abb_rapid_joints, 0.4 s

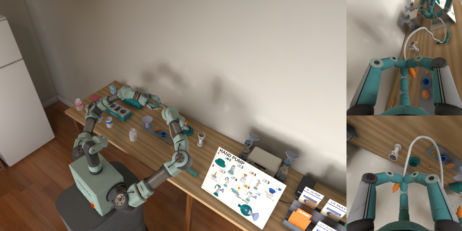R joints 119 22 -85 82 -128 109 111, 611 -84 275, 53 5 -85, -9 100 1, 0, tips 0 -13 132, 6 2 135, -5 2 134. L joints 98 48 -65 91 -90 61 -120, 620 139 317, 54 -76 -36, -83 -56 -7, 0, tips 0 13 132, 6 -1 134, -4 -3 134. Torso joints 246. Base. Camera -306 -902 1468, 53 52 -67, 71 -70 1
T_ROB_R: MoveAbsJ [118.5,21.6,-85.4,81.9,-127.7,109.5,111.0], vmax, fine, tool0;
T_ROB_R: g_MoveTo 0.0;
T_ROB_R: Set_thumb [0.0,-13.1,131.9];
T_ROB_R: Set_index [5.6,2.3,134.6];
T_ROB_R: Set_middle [-4.5,1.6,134.3];
T_ROB_L: MoveAbsJ [98.0,47.8,-65.2,91.0,-89.8,61.0,-119.7], vmax, fine, tool0;
T_ROB_L: g_MoveTo 0.1;
T_ROB_L: Set_thumb [0.0,12.9,131.6];
T_ROB_L: Set_index [6.0,-1.5,134.0];
T_ROB_L: Set_middle [-4.4,-2.6,134.3];
Set_torso [246.3];
Set_base [0.0,0.0,0.0];

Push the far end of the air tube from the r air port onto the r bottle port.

T_ROB_R: MoveAbsJ [118.5,21.8,-85.4,82.2,-127.6,109.5,111.0], vmax, fine, tool0;
T_ROB_R: g_MoveTo 5.7;
T_ROB_R: Set_thumb [0.0,-0.6,123.5];
T_ROB_R: Set_index [-13.1,-7.7,116.3];
T_ROB_R: Set_middle [14.4,-8.7,115.7];
T_ROB_L: MoveAbsJ [98.0,47.7,-65.2,91.3,-90.0,60.8,-119.3], vmax, fine, tool0;
T_ROB_L: g_MoveTo 5.8;
T_ROB_L: Set_thumb [0.0,1.0,123.6];
T_ROB_L: Set_index [-14.0,7.6,116.9];
T_ROB_L: Set_middle [13.7,8.4,116.3];
Set_base [0.0,-0.2,0.0];
